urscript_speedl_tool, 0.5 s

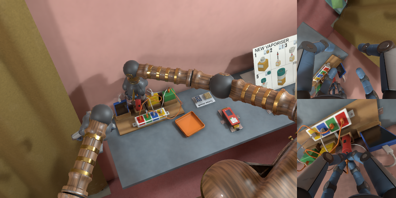R -136 1252 978, 0 98 21, -66 -16 74, 4, tips 0 -11 179, 14 0 179, 1 13 179, -11 0 178. L -307 1087 638, -33 91 26, -89 -22 -39, 90, tips 0 55 179, 55 0 178, 0 -55 179, -55 0 179. Base. Camera 1425, -5 80 60, 100 6 0

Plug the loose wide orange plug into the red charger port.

speedl(in_tool([-0.001, -0.001, 0.008, 0.00, 0.00, 0.00]), a=5) # right
rq_move(255) # right
set_thumb([0.000, 0.000, 0.000]) # right
set_index([0.000, 0.000, 0.000]) # right
set_middle([0.000, 0.000, 0.000]) # right
set_ring([0.000, 0.000, 0.000]) # right
speedl(in_tool([0.000, 0.000, 0.000, 0.00, 0.00, 0.00]), a=5) # left
rq_move(138) # left
set_thumb([0.000, 0.000, 0.000]) # left
set_index([0.000, 0.000, 0.000]) # left
set_middle([0.000, 0.000, 0.000]) # left
set_ring([0.000, 0.000, 0.000]) # left
set_base([0.000, 0.000, 0.000])
